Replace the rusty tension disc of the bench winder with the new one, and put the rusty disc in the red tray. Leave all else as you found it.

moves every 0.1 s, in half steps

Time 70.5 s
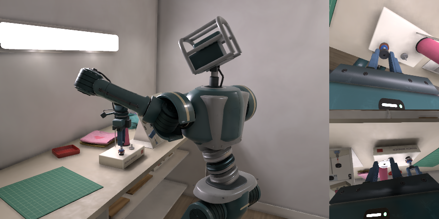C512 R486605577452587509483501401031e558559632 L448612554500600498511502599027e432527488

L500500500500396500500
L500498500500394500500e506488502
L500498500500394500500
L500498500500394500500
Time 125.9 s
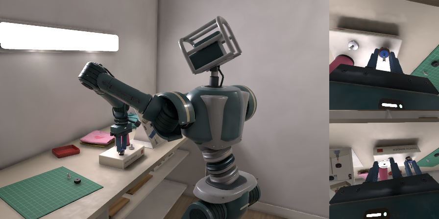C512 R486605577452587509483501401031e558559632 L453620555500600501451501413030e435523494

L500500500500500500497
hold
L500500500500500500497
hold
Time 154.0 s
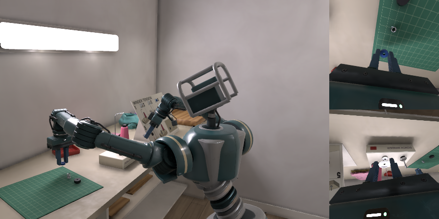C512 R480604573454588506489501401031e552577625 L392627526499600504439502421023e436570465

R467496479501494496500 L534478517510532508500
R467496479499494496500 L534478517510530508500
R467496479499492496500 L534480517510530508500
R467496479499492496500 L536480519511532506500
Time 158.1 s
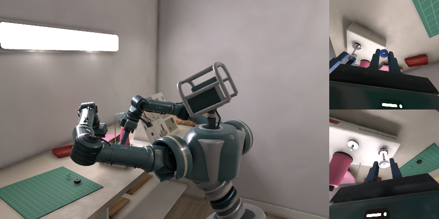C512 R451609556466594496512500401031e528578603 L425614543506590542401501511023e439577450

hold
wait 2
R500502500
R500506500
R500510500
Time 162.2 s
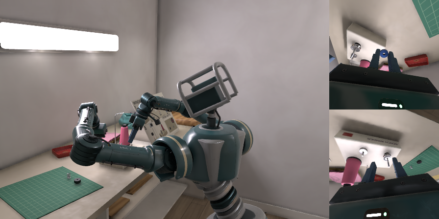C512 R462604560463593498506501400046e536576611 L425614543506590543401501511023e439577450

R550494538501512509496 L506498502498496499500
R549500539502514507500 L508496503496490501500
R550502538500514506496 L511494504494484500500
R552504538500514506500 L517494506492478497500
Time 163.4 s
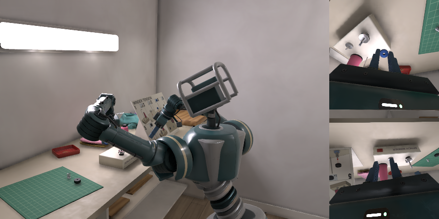C512 R486605577451587509484501401031e559577629 L436609547494597525407503463023e443559462

L523492508491470497500
L525492507491470495500
L527494508491470495500e510476531
L526498512492470493500
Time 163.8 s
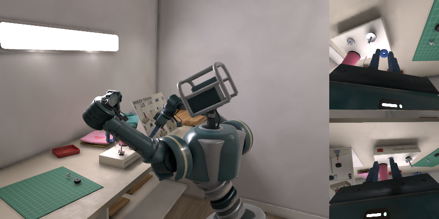C512 R486605577451587509484501401031e559577629 L441607549492599515418502442023e446552468

L523500513493470491500
L526500512491470490500
L527500512491470490500e504488531
L527502512493470491500e494500528
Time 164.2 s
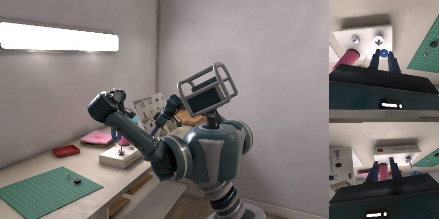C512 R486605577451587509484501401031e559577629 L448607553496600506436503423023e447548475

L524502509494472493500e489506524
L521502508496478494500e491506520
L514506507496484494500e492506516
L507508505e492510510
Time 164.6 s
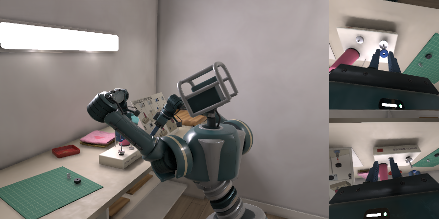C512 R486605577451587509484501401031e559577629 L453608555500600502450502413023e445549480

L502510501e490512503
Le494508500
hold
hold
L502502501
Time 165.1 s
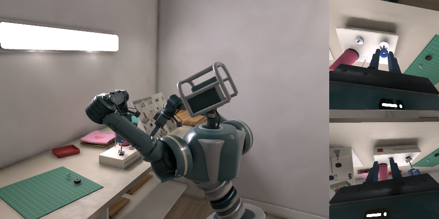C512 R486605577451587509484501401031e559577629 L453609555501600502451502413023e444551480

L502504501
L502504501
L503504499
L501506498
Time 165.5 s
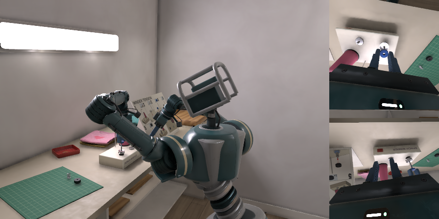C512 R486605577451587509484501401031e559577629 L453610555501600502451502413023e444551480

L500506500
L500506500
L500506500
L500508500
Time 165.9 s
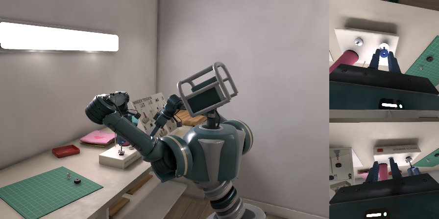C512 R486605577451587509484501401031e559577629 L453611555501600502451502413023e444551480

L500508500
L500506500
L499504502
hold
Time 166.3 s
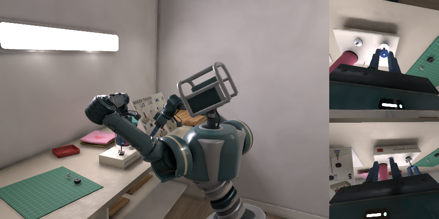C512 R486605577451587509484501401031e559577629 L453612555501600502451502413023e444551480

hold
L500500500
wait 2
L500502500
L500506500
L500512500
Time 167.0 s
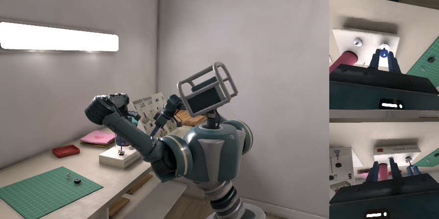C512 R486605577451587509484501401031e559577629 L453613555501600502451502413023e443551480

L500516500
L500516500
L500516500
L500522500
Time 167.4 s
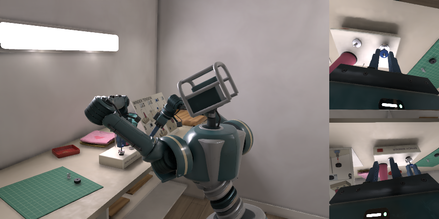C512 R486605577451587509484501401031e559577629 L453615556500600502451502413023e443552481

L500526500
L500520500
L500514500
L498512499
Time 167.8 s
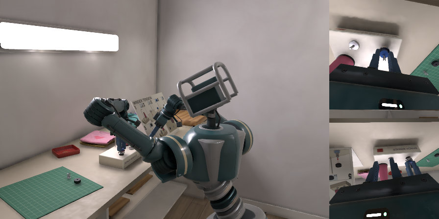C512 R486605577451587509484501401031e559577629 L453620555501600502451502413023e442553481

L498508499
hold
hold
hold
hold
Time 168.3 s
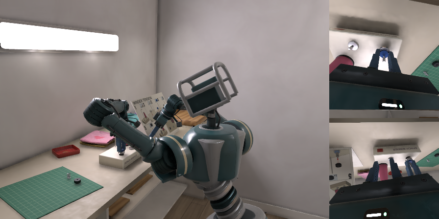C512 R486605577451587509484501401031e559577629 L453621555501600502451502413023e442553481

L500498500500500500510
hold
hold
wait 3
L500494500
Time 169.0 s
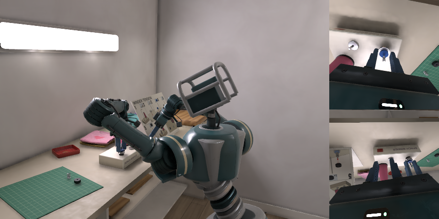C512 R486605577451587509484501401031e559577629 L453620555501600502451502413033e442553481

L500484500
L500472500
L500460500e506494496
L494450493e505494491
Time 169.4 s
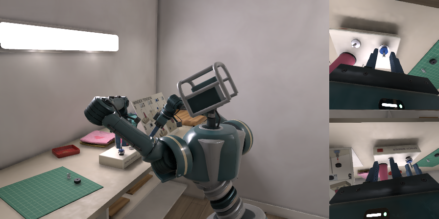C512 R486605577451587509484501401031e559577629 L453615555501600502451502413033e443552480

L484450486e504496482
L464462470e499506468
L447480457e494518457
L441496453e491526456
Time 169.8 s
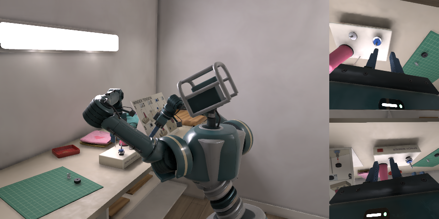C512 R486605577451587509484501401031e559577629 L446607549501600502451502413033e443554474

L439506452e488530457
L438512454e489532460
L438514454e490532464
L439514456
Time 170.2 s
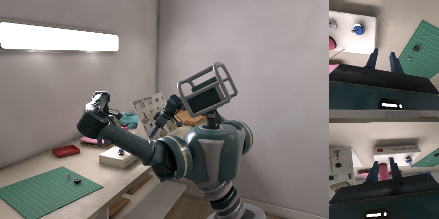C512 R486605577451587509484501401031e559577629 L433609539501600502451502413033e441561465

L440512455499498502500
L441512453
L439512452
L438514454
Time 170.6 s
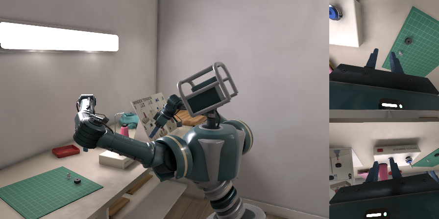C512 R486605577451587509484501401031e559577629 L420611529501600502451502413033e440567458

L442516455
L447532457
L454546462
L459552466
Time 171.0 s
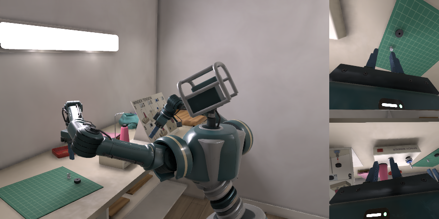C512 R486605577451587509484501401031e559577629 L408618520501600502451502413033e439573453

L462550469
L475546480
L488542491
L496530499
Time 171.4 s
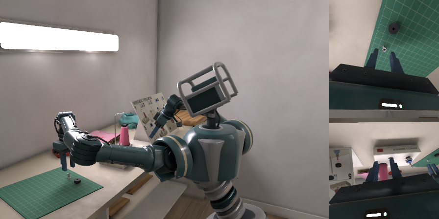C512 R486605577451587509484501401031e559577629 L402628515500600502451502413033e438578451

L498518499
L500514500e496514499
L500514500e496514499
L500514500e498506499
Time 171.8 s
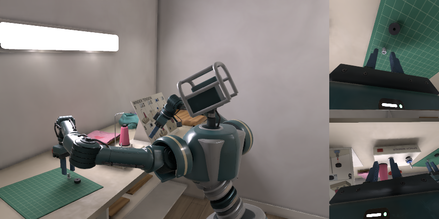C512 R486605577451587509484501401031e559577629 L402632515500600502451502413033e438580451

L499514502
L500516500
L500516500
L500510500
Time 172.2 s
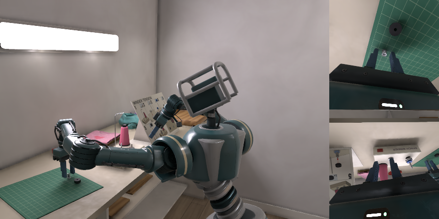C512 R486605577451587509484501401031e559577629 L402635515500600502451502413033e438581450

hold
hold
hold
L500500500500500500497
hold
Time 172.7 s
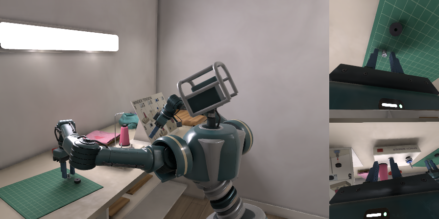C512 R486605577451587509484501401031e559577629 L402636515500600502451502413030e438581450

hold
L500500500500500500497
hold
L500500500500500500497
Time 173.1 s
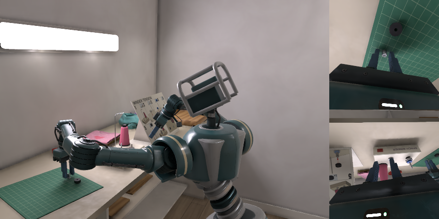C512 R486605577451587509484501401031e559577629 L402636515500600502451502413024e438581450

hold
L500500500500500500497
hold
L500500500500500500497
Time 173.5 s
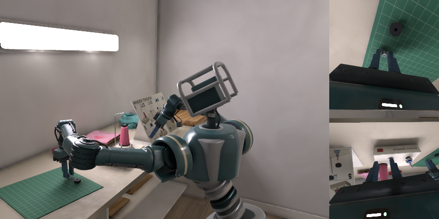C512 R486605577451587509484501401031e559577629 L402636515500600502451502413018e438581450

hold
L500500500500500500497
hold
L500500500500500500497
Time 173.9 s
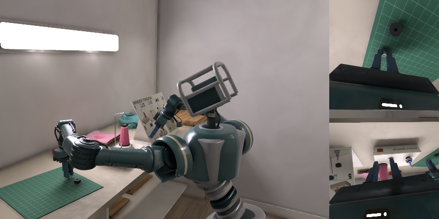C512 R486605577451587509484501401031e559577629 L402636515500600502451502413013e438581450

hold
L500500500500500500497
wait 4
L500494500
L498488499
L498478499
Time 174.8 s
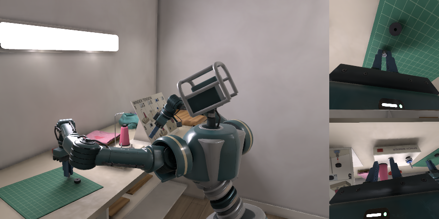C512 R486605577451587509484501401031e559577629 L402635515500600502451502413013e438581450

L502468501
L511458506
L520452514
L528452523
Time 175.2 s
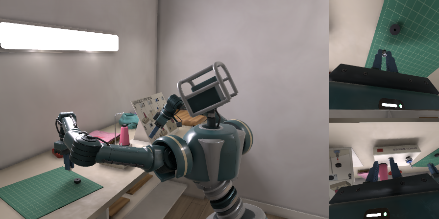C512 R486605577451587509484501401031e559577629 L404626516500600502451502413013e438578451

L534452529
L540452530
L542452530
L541454532
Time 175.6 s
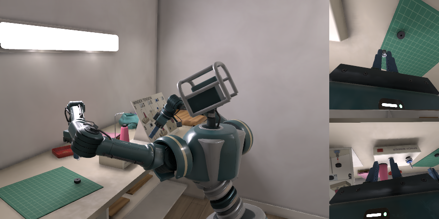C512 R486605577451587509484501401031e559577629 L412615523500600502451502413013e439571455

L541456532
L545464535
L548474537
L549482539e504478525
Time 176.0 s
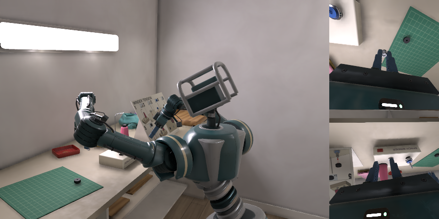C512 R486605577451587509484501401031e559577629 L422608530500600502451501413013e440564459

L553488543e503480527
L554492543
L557490542
L553492541
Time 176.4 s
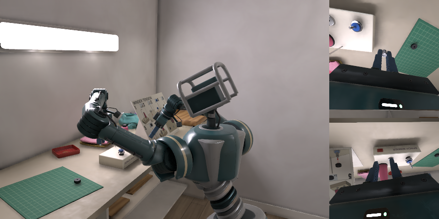C512 R486605577451587509484501401031e559577629 L434605540500600502451501413013e442558466

L551494540
L553494541
L553494541
L549496539
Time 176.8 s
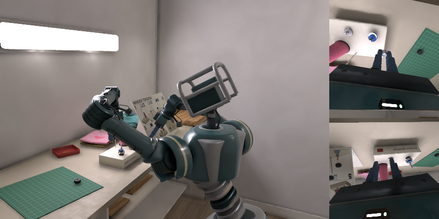C512 R486605577451587509484501401031e559577629 L444604547500600502451501413013e444552473

L546502538
L534508529e500492528
L523512519
L509514510
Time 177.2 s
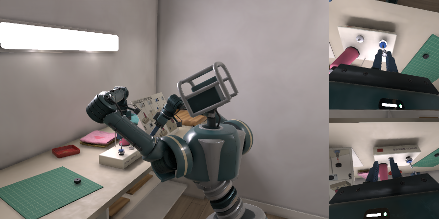C512 R486605577451587509484501401031e559577629 L453605555500600502451501413013e445550480

L503512503
L500508500
hold
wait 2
L500502500
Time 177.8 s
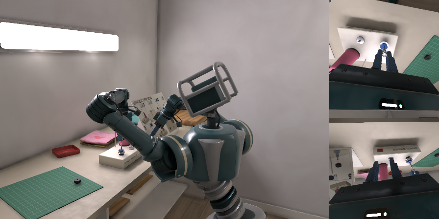C512 R486605577451587509484501401031e559577629 L453607555500600502451502413013e445550480

L499504502
L497506501
L498506499
L498506499
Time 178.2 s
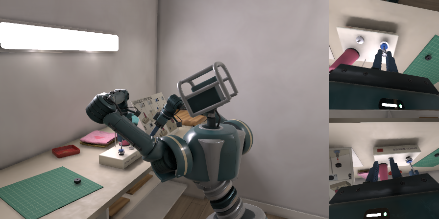C512 R486605577451587509484501401031e559577629 L453608555500600502451502413013e444550480

L500506500
L499508502
L499508502
L500508500
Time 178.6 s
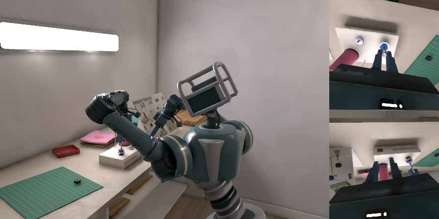C512 R486605577451587509484501401031e559577629 L453610556500600502451502413013e444551480

L500506500
L500504500
hold
hold
hold
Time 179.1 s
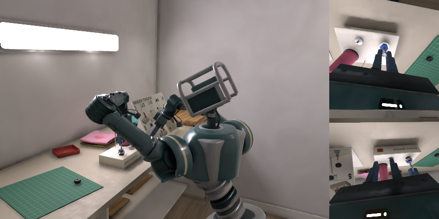C512 R486605577451587509484501401031e559577629 L453611556500600502451502413013e444551481

L500504500
L500506500
L500510500
L500514500
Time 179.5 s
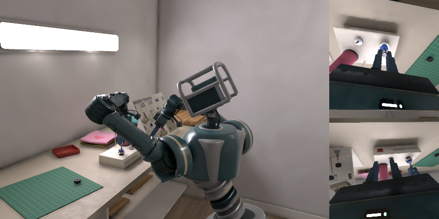C512 R486605577451587509484501401031e559577629 L453612556500600502451502413013e444551481

L500516500
L500516500
L500516500
L500514500
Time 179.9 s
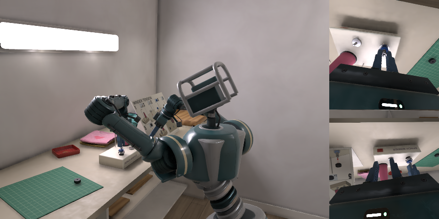C512 R486605577451587509484501401031e559577629 L453615556500600502451502413013e443552481

L500512500
L500510500
hold
R500500500
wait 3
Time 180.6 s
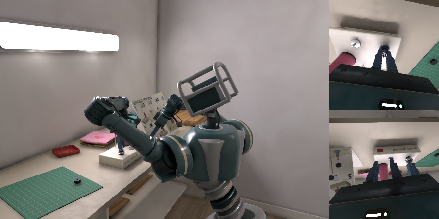C512 R486605577451587509484501401031e559577629 L453617556500600502451502413013e443552481

L500502500500500500515
hold
hold
hold
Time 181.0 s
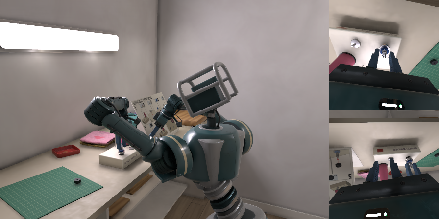C512 R486605577451587509484501401031e559577629 L453617556500600502451502413028e443552481

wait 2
L500492500500500500512
L501484498
L501472498
L499464497
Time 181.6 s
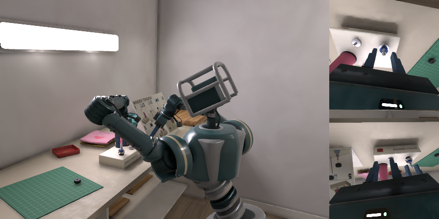C512 R486605577451587509484501401031e559577629 L453614555500600502451502413040e443551480

L488462485
L477464470
L465476455
L459488444e490528447
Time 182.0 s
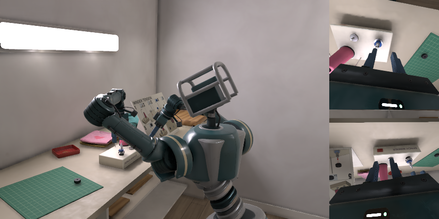C512 R486605577451587509484501401031e559577629 L448607550500600502451502413040e444552474

L456502441e488536446
L457510442e490538447
L457512442
L455510443
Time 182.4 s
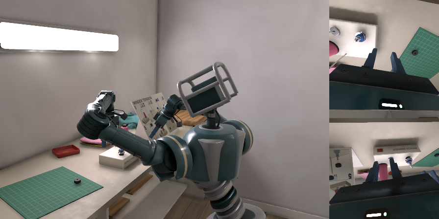C512 R486605577451587509484501401031e559577629 L439608537500600502451502413040e442560462

L455512443
L456514441
L455514443
L454516445
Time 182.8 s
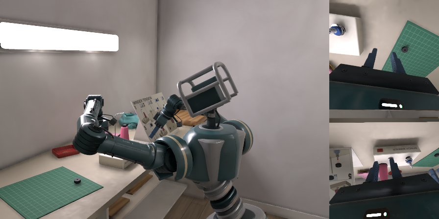C512 R486605577451587509484501401031e559577629 L429611524500600502451502413040e441570452

L456520446
L460528447
L464540453
L468550459
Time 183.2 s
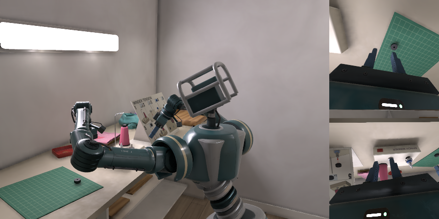C512 R486605577451587509484501401031e559577629 L421616514500600502451502413040e441581444

L470552459
L474550461
L483548477
L494540493
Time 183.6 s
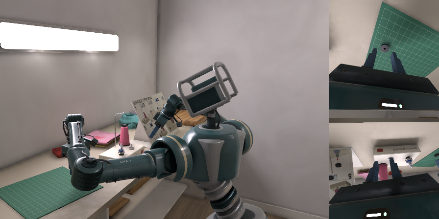C512 R486605577451587509484501401031e559577629 L415628505500600502451502413040e442593440

L500530500
L499520502
L500516500
L503514499
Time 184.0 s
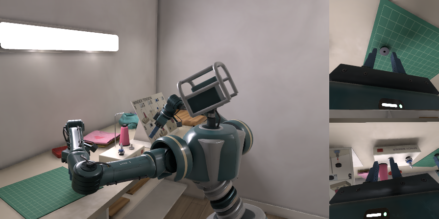C512 R486605577451587509484501401031e559577629 L415633505500600502451502413040e442596439

L503512499
L500512500
L500514500
L500512500
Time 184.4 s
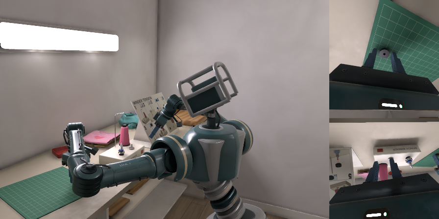C512 R486605577451587509484501401031e559577629 L415636505500600502451502413040e442598439

L500508500
hold
L500500500
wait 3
L498500499500500500493
